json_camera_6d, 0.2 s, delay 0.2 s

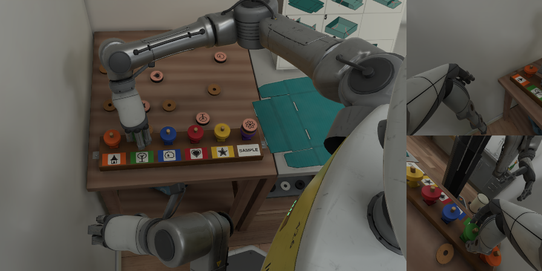R -173 -4 1002, -7 51 86, 34 82 -46, 40, tips 14 21 134, 25 78 136, 6 78 135, -11 43 71. L -164 192 795, -10 18 98, 100 1 10, 104, tips 9 10 133, 25 -112 135, 6 -113 135, -11 -113 131. Base. Camera 1718, 7 -51 -86
{"right": {"position": [-0.173, -0.004, 1.002], "rotation": [0.940, -0.257, 0.226, 0.336, 0.822, -0.460], "gripper": 0.040, "thumb": [0.014, 0.021, 0.134], "index": [0.025, 0.078, 0.136], "middle": [0.006, 0.078, 0.135], "ring": [-0.011, 0.043, 0.071]}, "left": {"position": [-0.164, 0.192, 0.795], "rotation": [-0.006, -0.984, 0.178, 0.995, 0.011, 0.099], "gripper": 0.104, "thumb": [0.009, 0.010, 0.133], "index": [0.025, -0.112, 0.135], "middle": [0.006, -0.113, 0.135], "ring": [-0.011, -0.113, 0.131]}, "base": [0.000, 0.000, 0.000]}

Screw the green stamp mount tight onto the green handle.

{"right": {"position": [-0.171, -0.004, 1.002], "rotation": [0.855, 0.475, -0.206, -0.513, 0.720, -0.468], "gripper": 0.023, "thumb": [0.015, 0.044, 0.129], "index": [0.024, 0.067, 0.133], "middle": [0.006, 0.068, 0.132], "ring": [-0.011, 0.043, 0.066]}, "left": {"position": [-0.163, 0.191, 0.796], "rotation": [-0.006, -0.984, 0.179, 0.995, 0.012, 0.100], "gripper": 0.104, "thumb": [0.009, 0.010, 0.133], "index": [0.025, -0.112, 0.135], "middle": [0.006, -0.113, 0.135], "ring": [-0.011, -0.113, 0.131]}, "base": [0.000, 0.000, 0.000]}
